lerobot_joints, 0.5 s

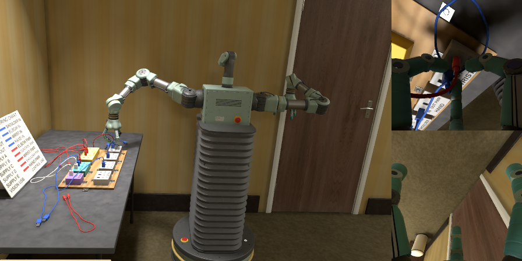R joints 97 101 -69 129 -133 148 151, 232 -473 274, 0 0 -100, 100 0 0, 142, tips 0 -82 147, 71 41 147, -71 41 147. L joints 112 46 107 101 -83 -64 27, 96 667 77, -1 0 -100, 87 -49 -1, 28, tips 0 21 133, 18 -11 133, -20 -12 133. Torso joints 315. Base. Camera -1799 362 719, 96 -10 -27, -9 -99 7
{"right_j1.pos": 97.3, "right_j2.pos": 100.6, "right_j3.pos": -68.7, "right_j4.pos": 128.7, "right_j5.pos": -132.8, "right_j6.pos": 148.4, "right_j7.pos": 150.8, "right_grip.pos": 100, "right_thumb_x.pos": 0.0, "right_thumb_y.pos": -81.8, "right_thumb_z.pos": 146.7, "right_index_x.pos": 70.7, "right_index_y.pos": 40.8, "right_index_z.pos": 146.7, "right_middle_x.pos": -70.7, "right_middle_y.pos": 40.8, "right_middle_z.pos": 146.7, "left_j1.pos": 112.2, "left_j2.pos": 46.1, "left_j3.pos": 107.0, "left_j4.pos": 101.4, "left_j5.pos": -83.3, "left_j6.pos": -64.2, "left_j7.pos": 26.6, "left_grip.pos": 20, "left_thumb_x.pos": 0.0, "left_thumb_y.pos": 21.5, "left_thumb_z.pos": 133.0, "left_index_x.pos": 18.4, "left_index_y.pos": -10.8, "left_index_z.pos": 132.7, "left_middle_x.pos": -19.8, "left_middle_y.pos": -12.2, "left_middle_z.pos": 132.6, "t1.pos": 314.6, "forward.pos": 0.0, "left.pos": 0.0, "turn_left.pos": 0.0}

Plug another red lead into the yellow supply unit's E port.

{"right_j1.pos": 97.3, "right_j2.pos": 100.6, "right_j3.pos": -68.7, "right_j4.pos": 128.7, "right_j5.pos": -132.8, "right_j6.pos": 148.4, "right_j7.pos": 150.9, "right_grip.pos": 100, "right_thumb_x.pos": 0.0, "right_thumb_y.pos": -81.8, "right_thumb_z.pos": 146.7, "right_index_x.pos": 70.7, "right_index_y.pos": 40.8, "right_index_z.pos": 146.8, "right_middle_x.pos": -70.7, "right_middle_y.pos": 40.8, "right_middle_z.pos": 146.8, "left_j1.pos": 121.1, "left_j2.pos": 39.9, "left_j3.pos": 92.0, "left_j4.pos": 102.9, "left_j5.pos": -88.8, "left_j6.pos": -75.1, "left_j7.pos": 34.2, "left_grip.pos": 71, "left_thumb_x.pos": 0.0, "left_thumb_y.pos": 59.5, "left_thumb_z.pos": 146.3, "left_index_x.pos": 52.2, "left_index_y.pos": -30.6, "left_index_z.pos": 146.3, "left_middle_x.pos": -52.8, "left_middle_y.pos": -29.9, "left_middle_z.pos": 146.2, "t1.pos": 314.7, "forward.pos": 0.0, "left.pos": 0.1, "turn_left.pos": 0.0}
